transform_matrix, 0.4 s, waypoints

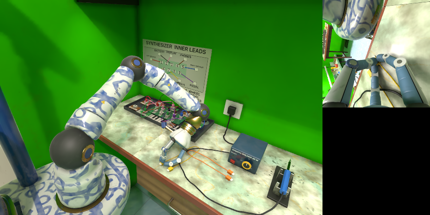R 353 -69 894, -75 7 -66, 65 -6 -75, 4, tips 0 -5 142, 12 2 145, -12 2 145. Base. Camera -34 -445 1427, 61 63 -47, 73 -68 3
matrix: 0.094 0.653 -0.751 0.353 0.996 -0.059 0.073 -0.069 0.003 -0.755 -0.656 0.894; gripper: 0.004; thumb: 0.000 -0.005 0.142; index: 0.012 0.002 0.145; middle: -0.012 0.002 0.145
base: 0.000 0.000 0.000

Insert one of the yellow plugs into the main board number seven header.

matrix: 0.093 0.653 -0.751 0.331 0.996 -0.059 0.072 -0.052 0.003 -0.755 -0.656 0.917; gripper: 0.000; thumb: 0.000 -0.003 0.140; index: -0.007 -0.003 0.135; middle: 0.005 -0.003 0.135
